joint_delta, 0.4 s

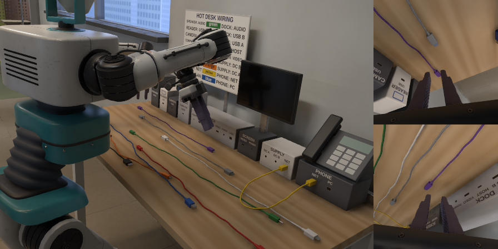R joints 104 15 -115 84 -93 94 -38, 527 -187 847, 13 -49 -86, 97 25 1, 25. L joints 85 30 -87 82 57 -96 101, 608 255 852, 31 38 -87, -77 63 0, 25. Torso joints 276. Base. Camera -480 -869 1284, 74 58 -34, 63 -77 6

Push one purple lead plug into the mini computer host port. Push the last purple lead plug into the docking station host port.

R469496502409562549625500 L498438483274498543485500 T499 B500500500
